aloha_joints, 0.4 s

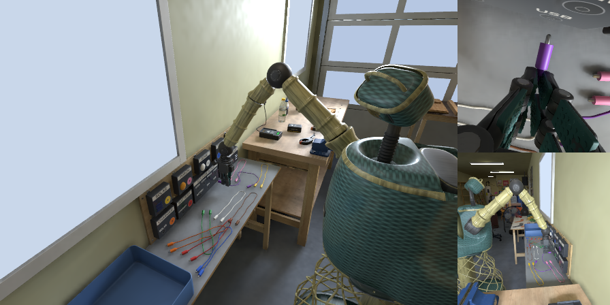R joints 134 15 0 106 -21 -28 22, 724 -335 61, 2 0 -100, -25 -97 -1, 5. Torso joints 622. Base. Camera 325 843 942, 27 -84 -48, -96 -29 -2
[2.345, 0.260, -0.008, 1.845, -0.368, -0.488, 0.387, 0.05, 0.622, 0.000, 0.000, 0.000]

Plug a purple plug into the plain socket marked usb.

[2.332, 0.262, 0.001, 1.814, -0.363, -0.504, 0.382, 0.00, 0.622, 0.000, 0.000, 0.000]
